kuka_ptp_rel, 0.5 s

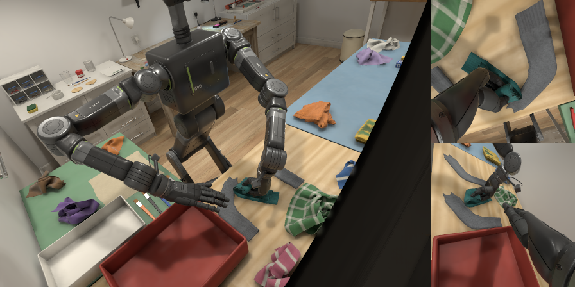R joints 40 90 -56 112 109 -41 -42, 371 -360 958, 4 4 -100, 64 77 5, 28, tips 56 104 74, 26 141 100, 4 153 102, -17 145 97, -40 123 85. L joints 64 -10 -84 45 84 -87 66, 369 -131 839, -84 -18 -51, -50 -10 86, 5, tips 16 -39 123, 21 -59 125, 4 -59 124, -13 -55 122, -28 -57 110. Torso joints 357. Base. Camera 843 -561 1619, -63 44 -64, 68 72 -17

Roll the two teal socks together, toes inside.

R: PTP_REL {A1 0.01, A2 -0.01, A3 0.01, A4 0.03, A5 -0.06, A6 -0.01, A7 0.07}
R: GRIP(28.3)
L: PTP_REL {A1 -0.27, A2 1.21, A3 0.01, A4 2.44, A5 -0.64, A6 0.74, A7 3.13}
L: GRIP(0.0)
